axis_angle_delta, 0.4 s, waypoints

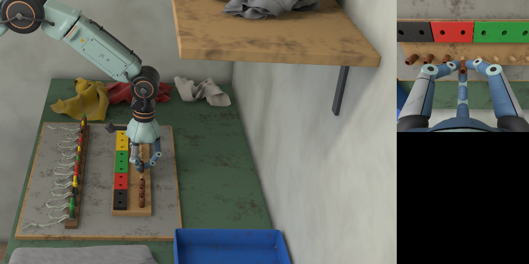R 626 -78 883, 0 0 -100, 51 86 0, 10, tips 0 -13 146, 12 7 146, -11 6 145. Base. Camera 556 -1575 1861, 13 86 -50, 99 -10 8

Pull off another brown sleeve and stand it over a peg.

position: 0.2 0.0 -0.2; rotation: -0.04 -1.00 0.00 0.4; gripper: 0.0; thumb: 0.0 1.5 -0.8; index: -1.8 -1.2 -1.2; middle: 1.6 -0.9 -1.0
